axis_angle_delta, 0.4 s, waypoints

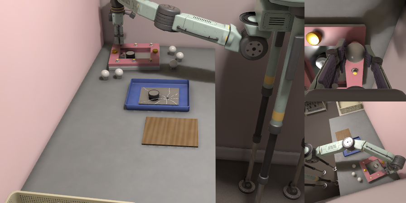R 843 -283 76, 1 0 -100, 12 -99 0, 36. Base. Camera 433 1373 860, 12 -81 -57, -99 -14 -2

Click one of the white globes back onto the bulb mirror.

position: 0.0 0.0 -2.5; rotation: -0.73 0.28 0.63 0.1; gripper: 2.6
base: 0.0 0.0 0.0
